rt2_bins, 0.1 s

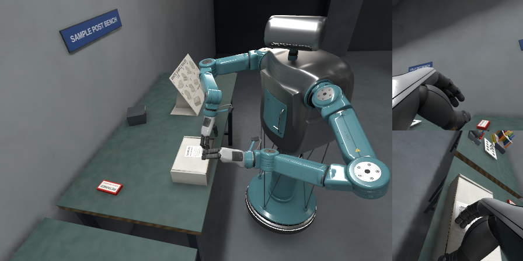R 469 7 899, -18 -15 -97, 75 62 -24, 68, tips 15 6 125, 21 89 126, 4 88 126. L 541 211 1009, 67 -60 -44, -68 -27 -68, 20, tips 15 -29 125, 21 -64 125, 4 -64 125. Base. Camera 677 800 1604, -14 -78 -61, -96 25 -10

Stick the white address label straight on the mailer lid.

0 130 133 129 128 128 128 73 128 128 128 128 128 128 128 128 128 128 128 128 128 128 128 203 128 128 128 128 128 128 128 128 128 128 128 128
